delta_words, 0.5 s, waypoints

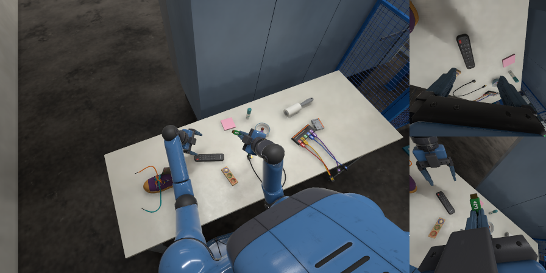R 131 890 502, -38 61 70, 39 -58 71, 6. L -83 1071 554, 46 87 20, 25 -34 90, 94. Base. Camera 1250, -3 87 49, 100 4 0

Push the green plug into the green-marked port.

R right 9 down 1 away 4 tipleft 1 close 6 L right 8 away 3 tipleft 1 B539442398
